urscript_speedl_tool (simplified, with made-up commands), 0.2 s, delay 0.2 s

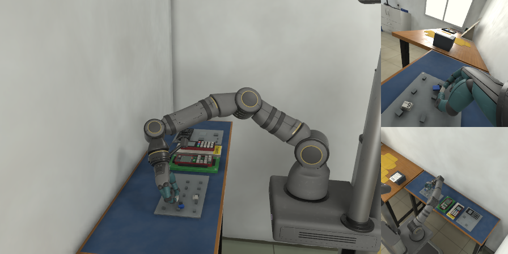R -43 517 794, 44 89 -11, -24 0 -97, 5, tips 15 26 90, 15 50 92, 6 36 58. Base. Camera 538, 0 35 94, 100 0 0

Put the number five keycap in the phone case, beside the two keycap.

speedl(in_tool([-0.018, -0.154, -0.004, -0.03, -1.26, 0.02]), a=5)
rq_move(251)
set_thumb([0.000, 0.000, 0.000])
set_index([0.000, 0.000, 0.000])
set_middle([0.000, 0.000, 0.000])
set_base([0.000, 0.000, 0.00])
